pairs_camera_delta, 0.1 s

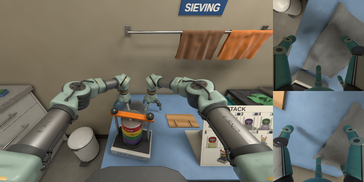R 99 132 746, 0 80 59, -100 -2 2, 142, tips 0 -81 147, 70 40 146, -70 40 147. L -90 130 746, -4 80 59, 49 -50 71, 133, tips 0 74 147, 65 -37 147, -64 -37 147. Base. Head 0 36. Camera 1385, 0 -81 -59

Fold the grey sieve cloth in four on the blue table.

R: position x=-1 y=-1 z=-1 rotation rx=-0.1 ry=-2.4 rz=-1.8 grip=-12 thumb thumb_x=+0 thumb_y=+7 thumb_z=+2 index index_x=-9 index_y=-5 index_z=+3 middle middle_x=+9 middle_y=-5 middle_z=+3 | L: position x=-1 y=+0 z=+0 grip=-12 thumb thumb_x=+0 thumb_y=-6 thumb_z=+1 index index_x=-8 index_y=+5 index_z=+2 middle middle_x=+7 middle_y=+4 middle_z=+1 | base forward=+0 left=+0 turn_left=+0.0 | head pan=+0.0 tilt=-0.1
